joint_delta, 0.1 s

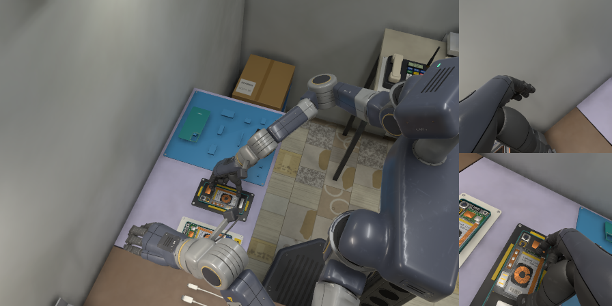R joints 21 60 -90 93 40 -66 72, 463 54 858, -20 25 -95, 97 17 -16, 49, tips 15 3 124, 15 90 125, 6 44 75, -10 40 66, -22 39 60. L joints 92 85 -57 110 82 -73 17, 452 389 1158, 26 0 -97, -97 0 -26, 96, tips 15 12 123, 21 -106 124, 4 -106 125, -12 -107 122, -28 -104 102. Torso joints 585. Base. Camera 195 613 2029, 23 -50 -84, -88 -48 4

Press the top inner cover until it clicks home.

R464503516464503505498501t500500500i500500500m500500500l500500500 B500500500
